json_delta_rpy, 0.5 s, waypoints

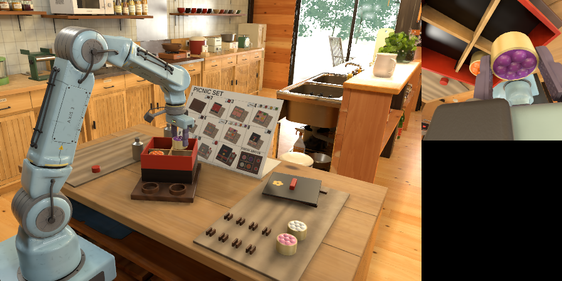R 509 -60 163, 0 1 -100, -25 -97 -1, 49. Base. Camera -310 -752 563, 78 52 -36, 56 -83 2

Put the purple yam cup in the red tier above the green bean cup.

{"arm": {"position": {"x": 0.7, "y": -0.9, "z": -40.2}, "rotation": {"roll": 0.0, "pitch": -0.3, "yaw": 0.0}, "grip": 0.64}, "base": {"forward": 0.0, "left": -0.1, "turn_left": 0.0}}
